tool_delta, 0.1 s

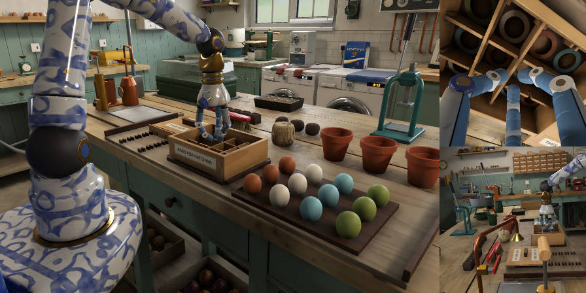R -17 296 839, 3 100 -2, -70 4 71, 15, tips 0 -15 146, 13 8 146, -12 8 146. Base. Camera 386, -1 36 93, 100 2 0

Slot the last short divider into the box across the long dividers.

R500500500500500500501t500500500i500500501m498500501 B500500500
